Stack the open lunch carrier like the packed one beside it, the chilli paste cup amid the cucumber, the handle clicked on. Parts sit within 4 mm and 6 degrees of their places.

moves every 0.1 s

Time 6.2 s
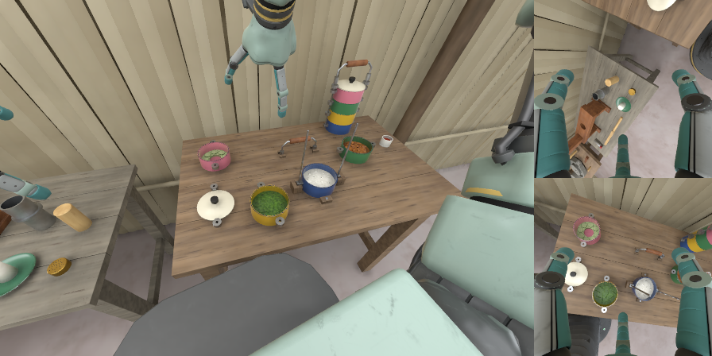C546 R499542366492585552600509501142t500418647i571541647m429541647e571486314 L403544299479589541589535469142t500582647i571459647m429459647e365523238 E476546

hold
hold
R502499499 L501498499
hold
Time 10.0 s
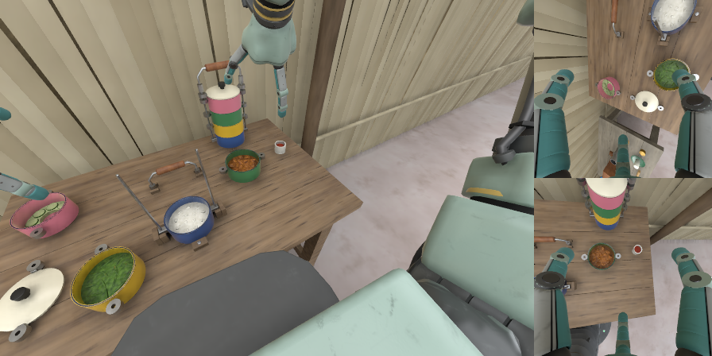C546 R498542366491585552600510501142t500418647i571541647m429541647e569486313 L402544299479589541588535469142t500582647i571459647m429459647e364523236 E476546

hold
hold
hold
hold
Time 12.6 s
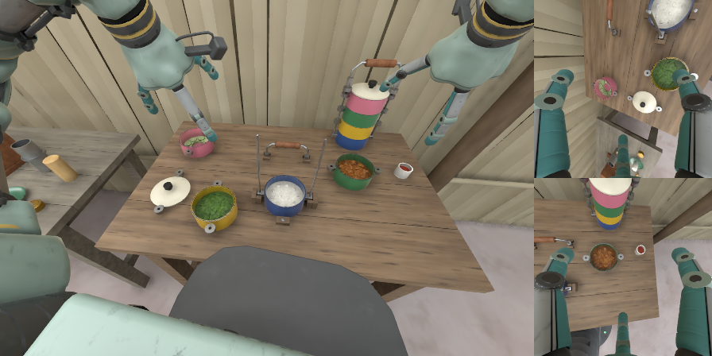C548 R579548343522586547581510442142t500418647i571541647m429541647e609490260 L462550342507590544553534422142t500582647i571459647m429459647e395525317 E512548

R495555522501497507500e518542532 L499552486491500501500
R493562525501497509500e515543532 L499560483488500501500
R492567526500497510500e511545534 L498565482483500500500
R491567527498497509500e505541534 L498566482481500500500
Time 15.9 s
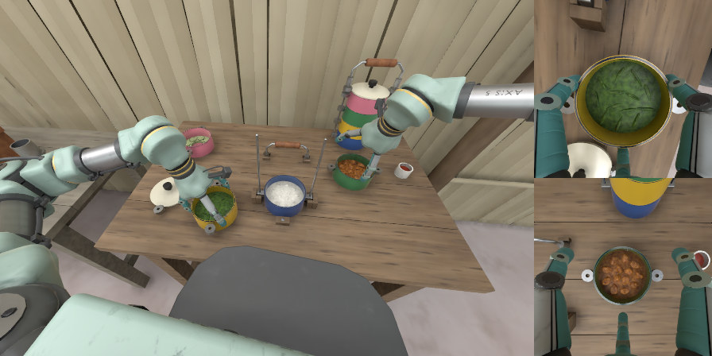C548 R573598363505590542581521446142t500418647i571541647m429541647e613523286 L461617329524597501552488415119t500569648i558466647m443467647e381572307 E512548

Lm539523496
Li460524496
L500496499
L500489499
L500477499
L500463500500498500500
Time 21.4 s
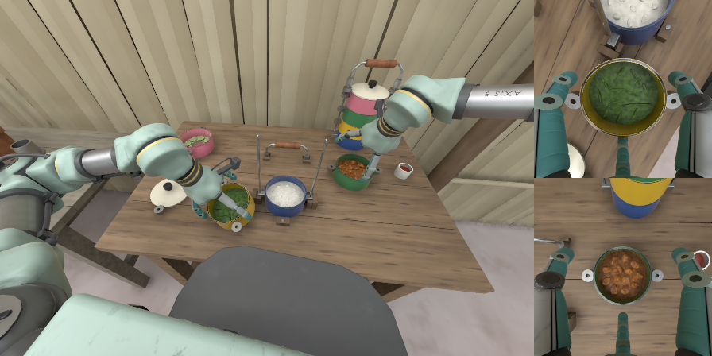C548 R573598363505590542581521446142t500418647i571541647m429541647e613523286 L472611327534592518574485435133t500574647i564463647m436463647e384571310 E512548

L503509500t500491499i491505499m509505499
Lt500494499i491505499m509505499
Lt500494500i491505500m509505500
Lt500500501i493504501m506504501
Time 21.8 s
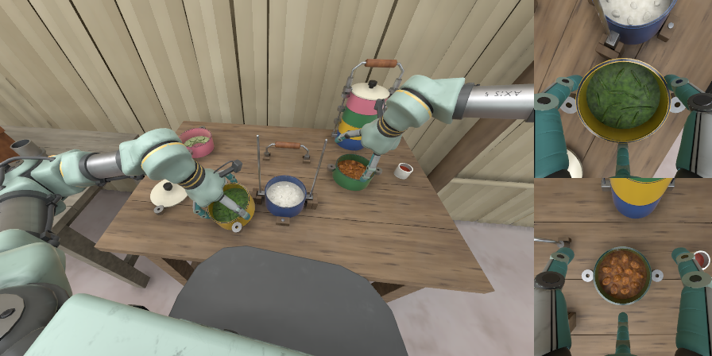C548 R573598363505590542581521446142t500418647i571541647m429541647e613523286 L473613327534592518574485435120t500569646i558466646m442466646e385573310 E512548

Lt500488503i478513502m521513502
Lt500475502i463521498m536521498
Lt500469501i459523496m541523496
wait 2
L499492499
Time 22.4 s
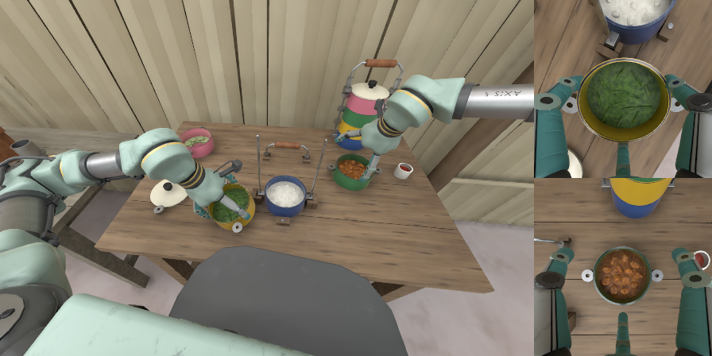C548 R573598363505590542581521446142t500418647i571541647m429541647e613523286 L473613327534592518574485435117t500569647i557467647m443467647e385573310 E512548

L498484498
L497470498500499500500
L496457496500498500500t500471501i461524495
L496444496499495501500
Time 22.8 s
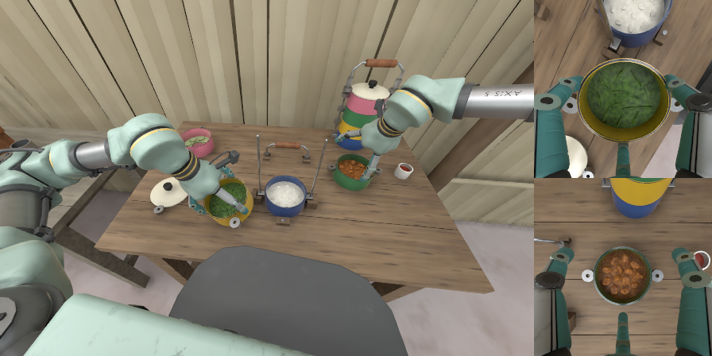C548 R573598363505590542581521446142t500418647i571541647m429541647e613523286 L472604327534592518575485436117t500568648i556467647m443467647e385569311 E512548

L496435495497492501500
L498428495494486502500
L499425495492480502500
L502423496491476503500e531451525
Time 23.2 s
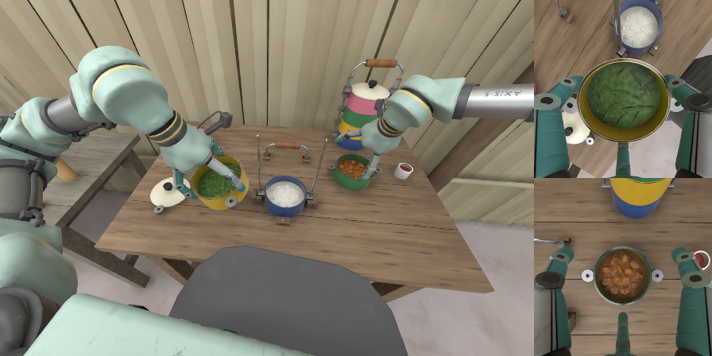C548 R573598363505590542581521446142t500418647i571541647m429541647e613523286 L471584326530594517583484447117t500568648i556467647m443467647e389555317 E512548

L506423498491473503500e535447523
L511425499492473504500
L516431501493473504500i461525496m540524496
L522441504494476504500
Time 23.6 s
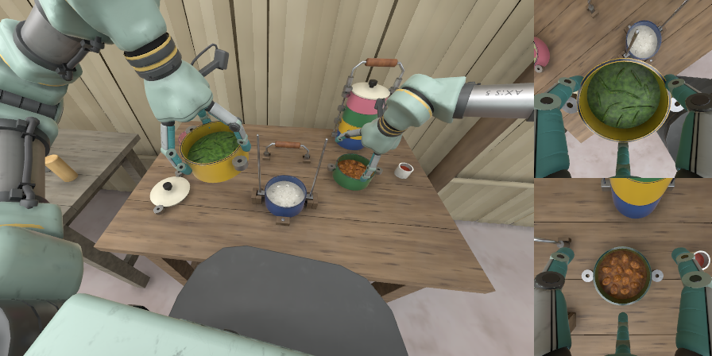C548 R573598363505590542581521446142t500418647i571541647m429541647e613523286 L474557326519597515597484480117t500569648i557467647m443467647e401536323 E512548

L528451507495478503500
L537461510496478503500
L545468513496477503500e552461508
L552476516497477503500e558466508
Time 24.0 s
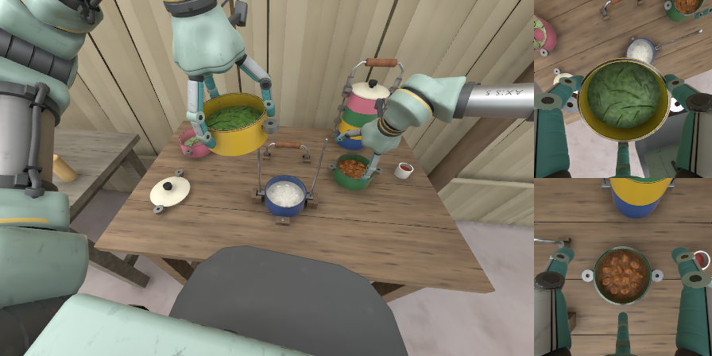C548 R573598363505590542581521446142t500418647i571541647m429541647e613523286 L484545329513598514599487503117t500569648i557468647m443468647e416521326 E512548

L555483518497477503500e560472507
L553494517498479503500
L549505515498482503500
L543517513499486502500e544503507
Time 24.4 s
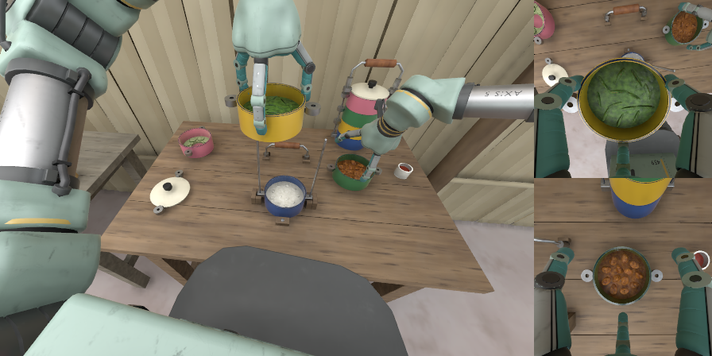C548 R573598363505590542581521446142t500418647i571541647m429541647e612523286 L503544335504599512595492530117t500569647i557468647m443468647e434514328 E512548

L536525511499490502500i461525495e537511508
L526530508500493501500e524516508
L516531504500495500500e515522510
L508527501
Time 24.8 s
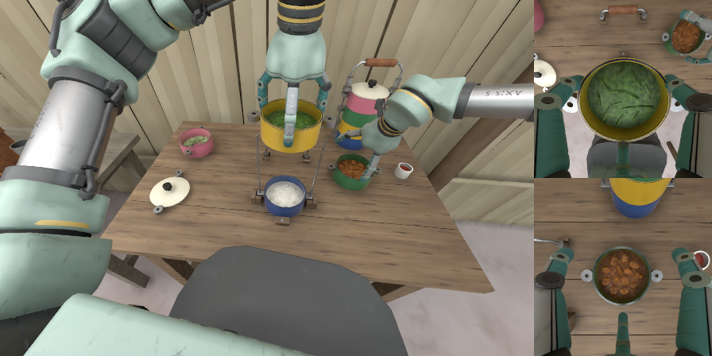C548 R573598363505590542581521446142t500418647i571541647m429541647e612523286 L512554338502599512592494538117t500569647i557468647m443468647e444518331 E512548

L503520500
L500511499
hold
hold
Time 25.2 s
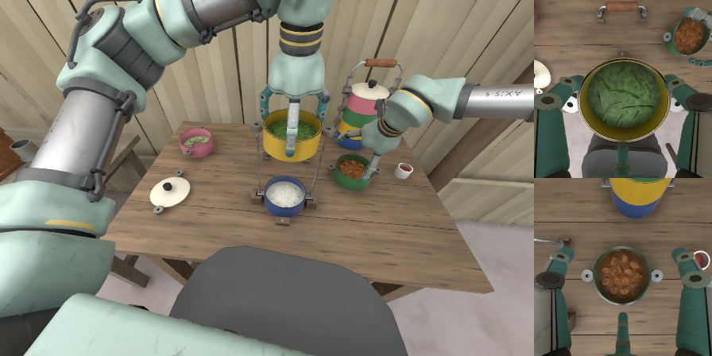C548 R573598363505590542581521446142t500418647i571541647m429541647e612523286 L512558338502599512592493539117t500569647i557468647m443468647e445523333 E512548

Li462526495m539525495
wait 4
L498497499
hold
L498498499
hold
hold
L499499499
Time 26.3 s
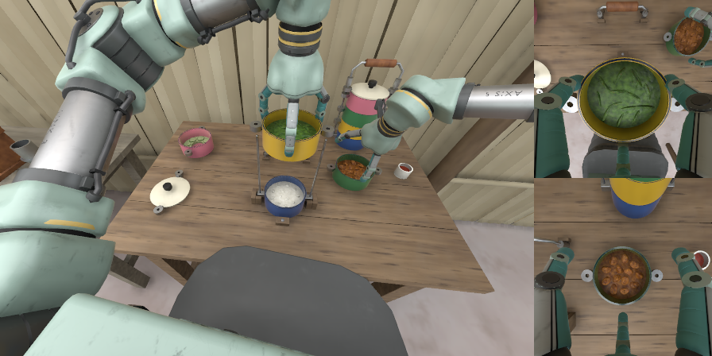C548 R573598363505590542581521446142t500418647i571541647m429541647e612523286 L512558338502599512592493539117t500569647i557468647m443468647e444523333 E512548

L500501498501500500500
L500503498
L500505498
L500505498501499500500
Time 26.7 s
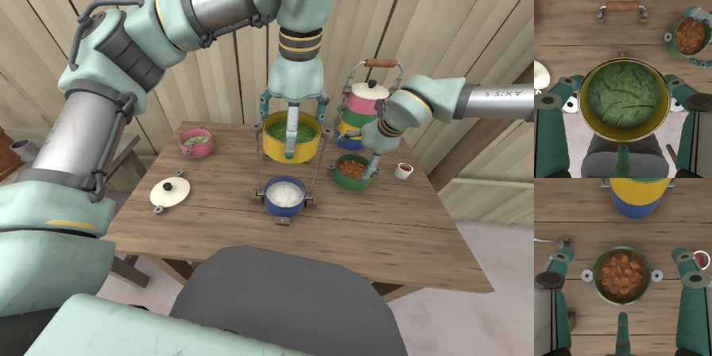C548 R573598363505590542581521446142t500418647i571541647m429541647e612523286 L512560338502599513592493539117t500569647i557468647m443468647e445524333 E512548

L499506498t500471501m538526495
L499505498
L499506499
L499505499
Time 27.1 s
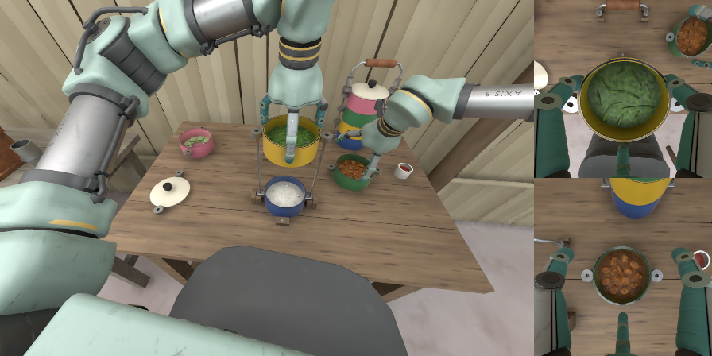C548 R573598363505590542581521446142t500418647i571541647m429541647e612523286 L512563338502599513592493539117t500569647i557468647m443468647e445526333 E512548

hold
hold
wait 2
L499505499
L499514499
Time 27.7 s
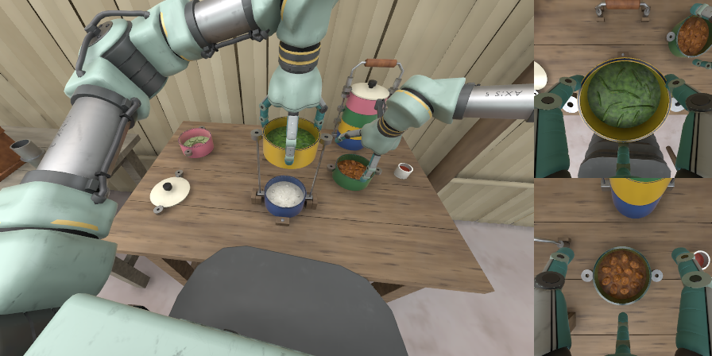C548 R573598363505590542581521446142t500418647i571541647m429541647e612523286 L512564338502599513592493539117t500569647i557468647m443468647e444527334 E512548

L499527499
L499535499
L500542499
L500544499i463527495
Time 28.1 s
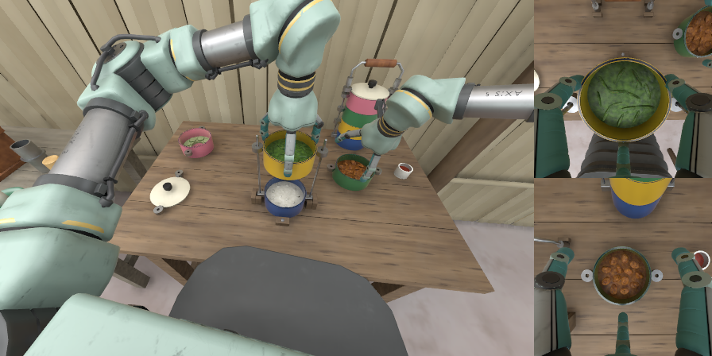C548 R573598363505590542581521446142t500418647i571541647m429541647e612523286 L512575338502599513592493539117t500569647i557468647m443468647e444535336 E512548

L499546498e499539505
L499544498e498538504
L499541498e497538503
L499536499e498532502
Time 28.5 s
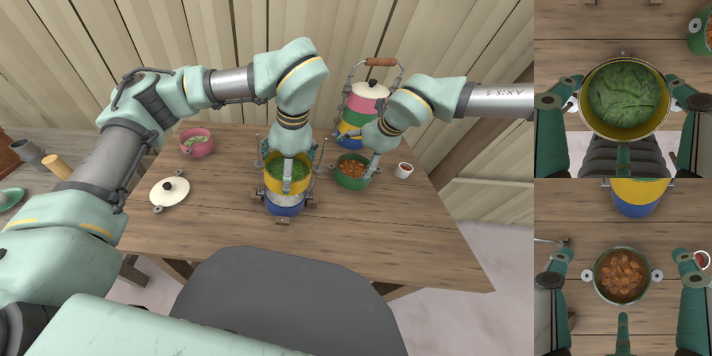C548 R573598363505591542581521446142t500418647i571541647m429541647e612523285 L512590338502599513592493539117t500569647i557469647m443468647e443546337 E512548

L499531499e497525501
L499526499e497519500
L499519499e498514500
L499514499t500478502i471520499m528520499e499512499
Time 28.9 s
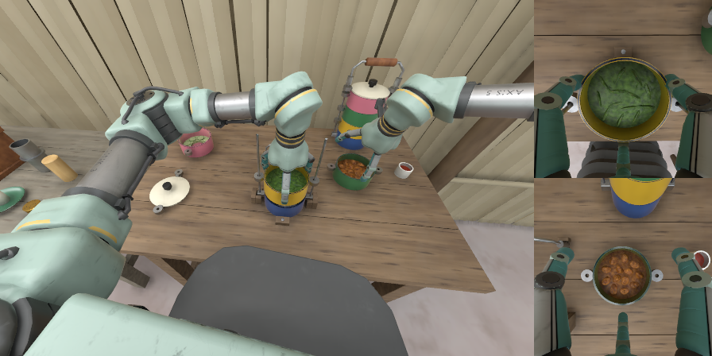C548 R573598363505591542581521446142t500418647i571541647m429541647e612523285 L512599338502599513592493539117t500569647i557469647m443468647e442553337 E512548

Lt500493501i490507501m510507501
Lt500501500i501500500m499500500
Lt500502500i502499500m498499500
Lt500502500i503498500m497498500
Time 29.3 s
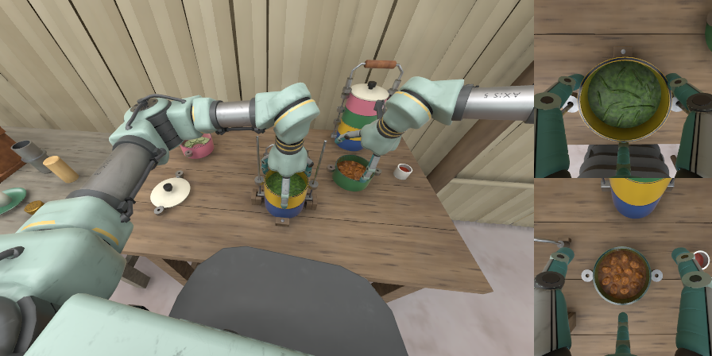C548 R573599363505590542581521446142t500418647i571541647m429541647e612524286 L512603338502599513592493539122t500572647i559468647m441468647e442557337 E512548

Lt500503500i503498500m497498500
Lt500507500i508494500m492495500
Lt500506500m493495500
Lt500503500
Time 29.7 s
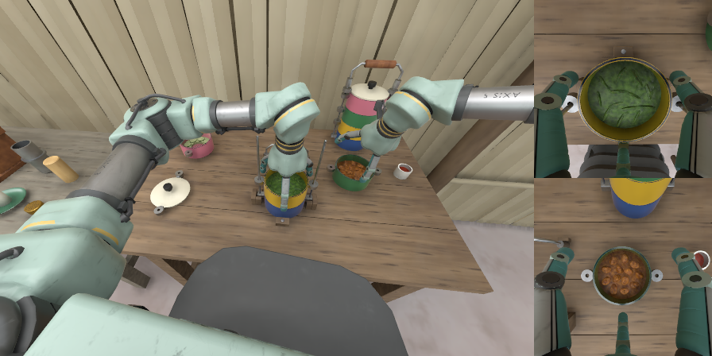C548 R573599363505590542581521446142t500418647i571541647m429541647e612524286 L512603338502599513592493539141t500580647i568462647m433462647e442557337 E512548

hold
L500499499
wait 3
R501491497 L499488499
R504482494 L499476499
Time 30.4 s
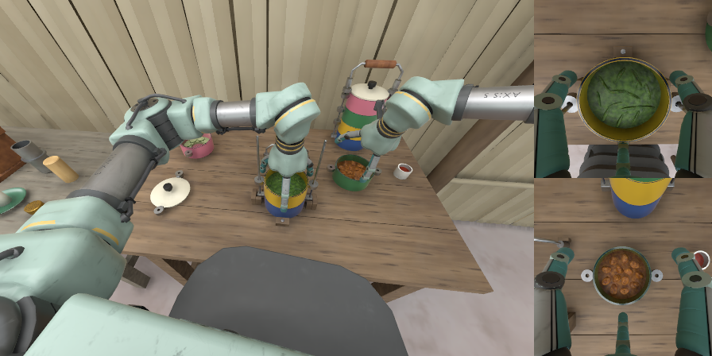C548 R573599363505590542581521446142t500418647i571541647m429541647e612523286 L512603338502599513592493539141t500579647i568461647m432462647e442556337 E512548

R512472486501500498500 L499459499
R520466477502501497500e515484474 L499448498t500503500i503498500m497497500
R529467468503501495500 L500436498
R535471462503501495500 L499428499
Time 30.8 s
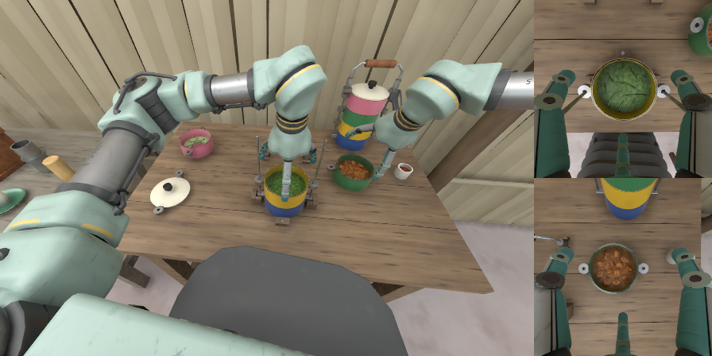C548 R579589357508589544582520446142t500418647i571541647m429541647e617517278 L512588338502599513592493539142t500581647i571460647m430459647e443545337 E512548

R539478459503501495500 L497424502500499500500m499500500
R541483457503501497500 L492427505501497499500e497449489
R542488456503500498500 L483437511502494499500e490459489
R542491456502500500500 L474448518503490498500e480468489
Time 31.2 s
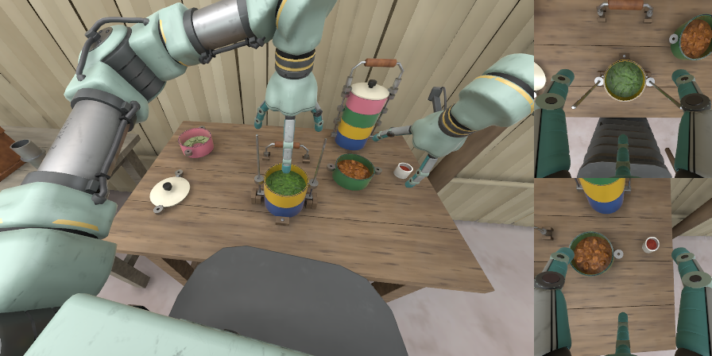C548 R592582344512587547582518446142t500418647i571541647m429541647e627515261 L510563340502599514591492542142t500582647i571459647m429459647e442527334 E512548

R542493456502499502500 L462460528505484497500
R541494457501499504500e530527440 L453471535507479495500
R537496461 L444483542508473494500
R531496466500499503500 L440492545509469493500
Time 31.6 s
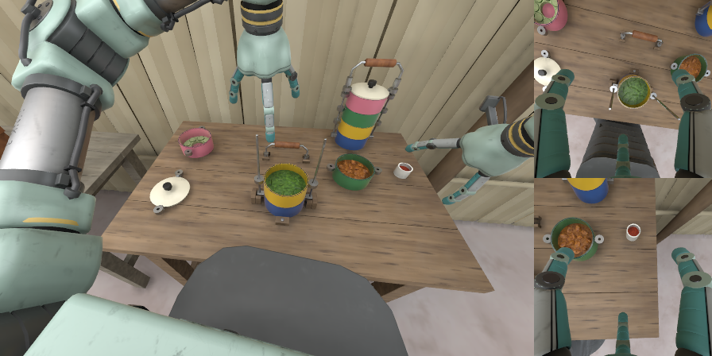C548 R604581331509587549582522447142t500418647i571541647m429541647e637522240 L499553349503598520582486556142t500582647i571459647m429459647e430521331 E512548

R525497473 L437501548508467493500e452509490
R519498479 L437508548507466492500
R512499486 L438513547505466492500
L439517547504465493500
